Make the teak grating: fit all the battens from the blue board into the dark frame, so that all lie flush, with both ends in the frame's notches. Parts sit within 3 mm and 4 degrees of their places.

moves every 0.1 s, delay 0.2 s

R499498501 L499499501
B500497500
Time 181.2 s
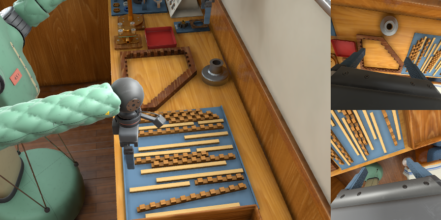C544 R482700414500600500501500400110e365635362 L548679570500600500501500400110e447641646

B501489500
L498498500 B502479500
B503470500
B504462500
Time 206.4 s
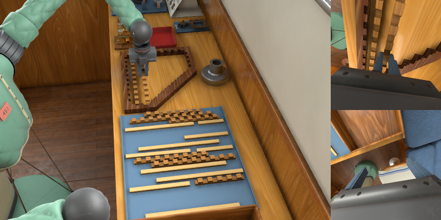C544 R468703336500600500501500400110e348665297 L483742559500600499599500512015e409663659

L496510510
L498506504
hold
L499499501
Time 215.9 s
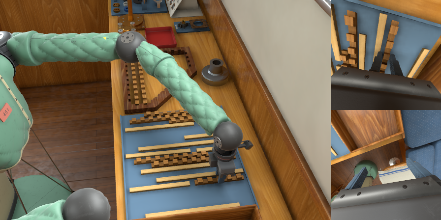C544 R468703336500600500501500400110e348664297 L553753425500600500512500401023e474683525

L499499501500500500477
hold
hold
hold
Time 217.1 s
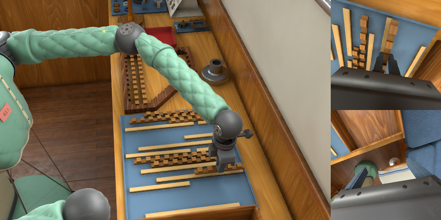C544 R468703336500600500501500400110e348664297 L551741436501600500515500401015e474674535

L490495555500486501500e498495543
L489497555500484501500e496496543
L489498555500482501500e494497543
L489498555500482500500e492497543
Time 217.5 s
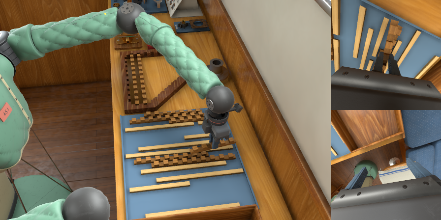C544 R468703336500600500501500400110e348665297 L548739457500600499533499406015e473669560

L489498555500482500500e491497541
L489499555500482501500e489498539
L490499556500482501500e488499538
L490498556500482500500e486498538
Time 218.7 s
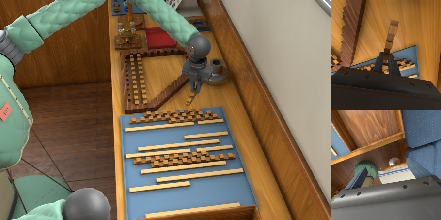C544 R468703336500600500501500400110e348665297 L538739530500600500592500461015e449662620

L489498556500482500500e478503528
L489499554500482500500e479505526
L490499557500482500500e477505526
L489499556500484501500e478507524
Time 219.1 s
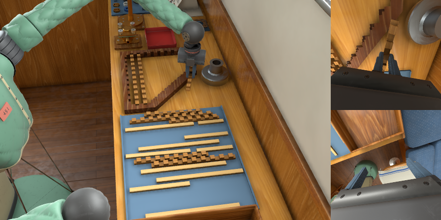C544 R468703336500600500501500400110e348665297 L534739558500600499600500492015e438662635

L489499554500486501500e479507522
L490499554501490500500e478507521
L490500552501494500500e480509519
L490503547500497500500e482510517
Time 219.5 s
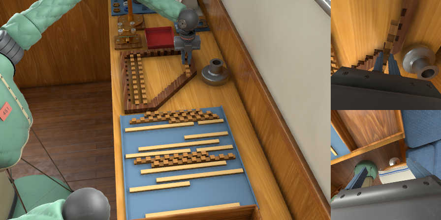C544 R468703336500600500501500400110e348665297 L531739578500600500600500509015e426664647

L492505538e487508512
L495508525
L498509512
L499506504
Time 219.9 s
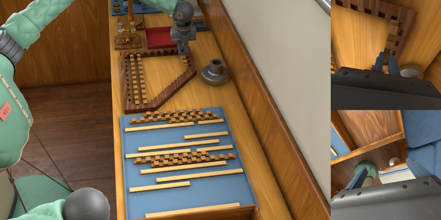C544 R468703336500600500501500400110e348665297 L529742595500600499599500512015e418668655

hold
hold
hold
hold
hold
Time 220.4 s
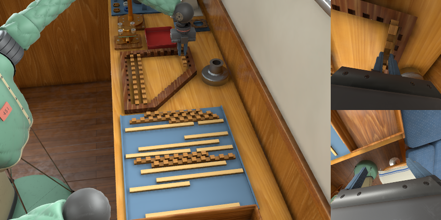C544 R468703336500600500501500400110e348665297 L529744596500600500599500512015e418669655

L499500500
hold
hold
hold
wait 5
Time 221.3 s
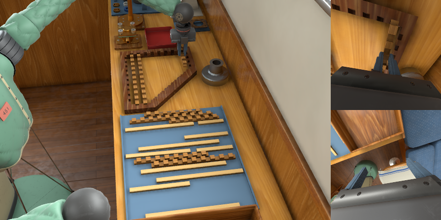C544 R468703336500600500501500400110e348665297 L529744596500600500599500512015e418669655

L500502501
L500506501499500500500
L499508500
L499507500498500499500
L499505500
L499504500
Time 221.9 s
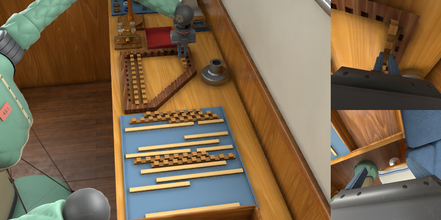C544 R468703336500600500501500400110e348665297 L529747595500600499599500511015e418671655

L499503500
L499502501
L499502503
L499501504
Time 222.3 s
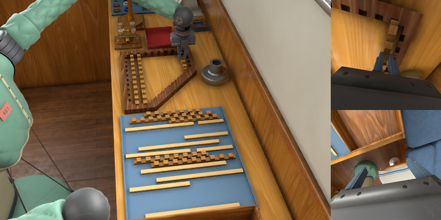C544 R468703336500600500501500400110e348665297 L529750595500600498599500512015e418672655

L498501504501500500500
L499502503
L499504500502500500500
L500507499
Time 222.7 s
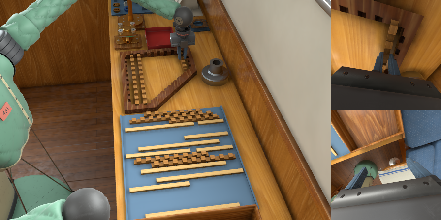C544 R468703336500600500501500400110e348665297 L529750596500600498599500512015e418672656

L500508500
L499507500
L499504500
hold
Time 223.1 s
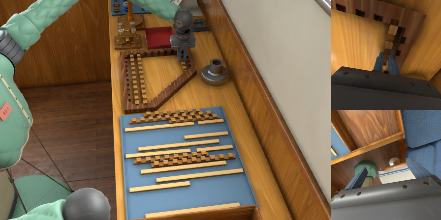C544 R468703336500600500501500400110e348665297 L529754596500600500599500512015e419673655

hold
L499500501500500500510
L499500500500500500508
hold
hold
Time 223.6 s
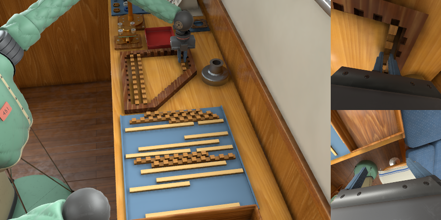C544 R468703336500600500501500400110e348665297 L529754596500600500599500512021e419673655

L499495501e506496495
L499487501
L498480496
L497477487
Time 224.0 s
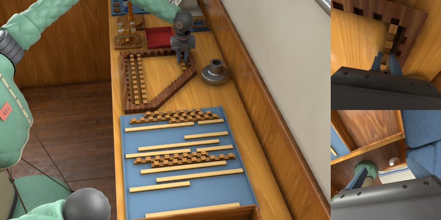C544 R468703336500600500501500400110e348665297 L529752596500600500599500512023e419671655

L497480473
L497485460e519489483
L496491452e523488479
L495495449e524490478
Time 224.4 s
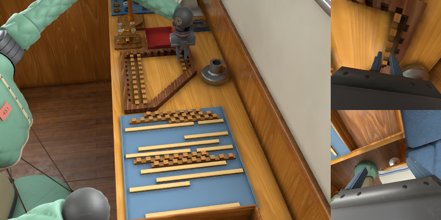C544 R468703336500600500501500400110e348665297 L528744581500600500599500512023e422667651

L495497449e526494477
L495498447e527494475
L495499449e527494473
L494499448e528494471
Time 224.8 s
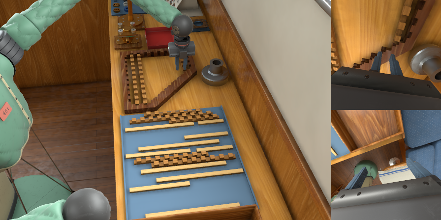C544 R468703336500600500501500400110e348665297 L525743561500600500599500512023e431663642

L495498449e527495471
L495498448e528495468
L495499447e528496466
L495499447e528496464
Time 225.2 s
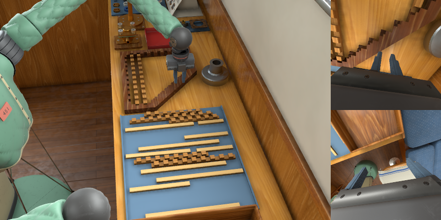C544 R468703336500600500501500400110e348665297 L522743535500600500599500512023e440659630

L495499448e527497464
L495500450e526499463
L495502456e523501466
L496503463e520502470
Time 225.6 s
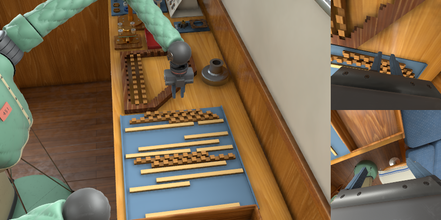C544 R468703336500600500501500400110e348665297 L520743515500600500599500512023e450656616

L497504473
L497507485
L498507494
hold
